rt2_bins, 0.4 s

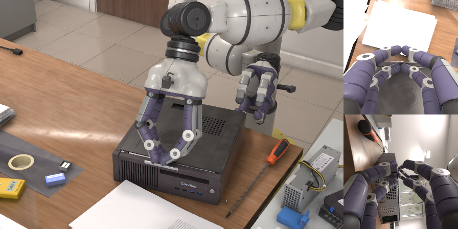R 730 322 100, 94 32 11, -10 -3 99, 14, tips 29 -20 235, 29 20 234, -29 20 234, -29 -20 235. L 1101 294 130, 47 16 -87, 33 -95 0, 0, tips 29 13 234, 29 -9 234, -29 -12 233, -29 11 234. Camera 1924 924 930, -67 -50 -55, -61 79 2

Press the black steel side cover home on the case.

0 128 128 128 128 128 128 238 128 128 128 128 128 128 128 128 128 128 128 128 126 127 128 128 128 128 255 128 128 128 128 128 128 128 128 128 128 128 128
